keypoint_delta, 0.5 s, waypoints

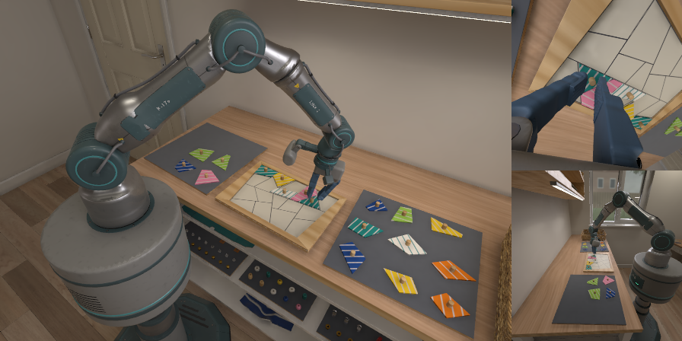R 182 681 736, -17 98 6, -94 -17 29, 17. Base. Camera 1580, 0 62 78, 100 1 0

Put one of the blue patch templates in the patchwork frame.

R579489336506501496525500540 B500500500
